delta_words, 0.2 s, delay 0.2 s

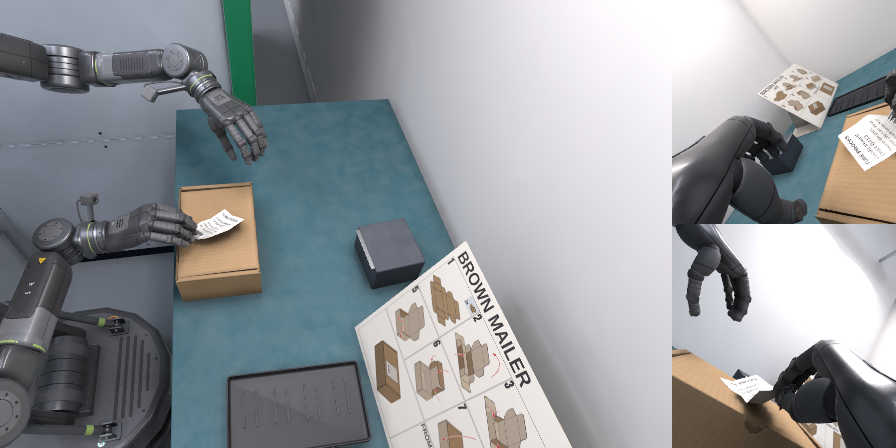R -223 702 510, 85 51 14, 50 -86 7, 0, tips 14 48 122, 20 56 124, 4 59 124, -12 53 121, -27 57 110. L -138 645 666, 37 85 -38, -59 53 61, 60, tips 15 -9 124, 21 -84 125, 4 -84 125, -12 -84 122, -28 -87 109. Base. Camera 1671, 7 79 61, 100 -9 0

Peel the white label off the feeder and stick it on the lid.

R left 1 down 2 near 1 tipaway 0t503512495i499487494m501494497r500501500l500500500 L right 0 open 1t500500500i500500500m500500500r500500500l500501500 B500500500
